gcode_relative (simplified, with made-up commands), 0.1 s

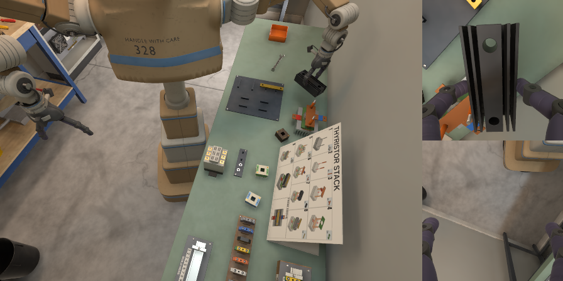R 314 -352 290, 0 0 -100, 0 100 0, 126, tips 0 -74 146, 0 74 147. L 41 650 160, -1 0 -100, -45 89 1, 52, tips 0 34 146, 0 -34 147. Base. Camera 773 87 918, -51 6 -86, 12 99 -1

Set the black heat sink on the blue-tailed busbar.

T2 G91 G1 X14.5 Y-11.0 Z6.3 A0.0 B0.0 C-7.3 S36.9
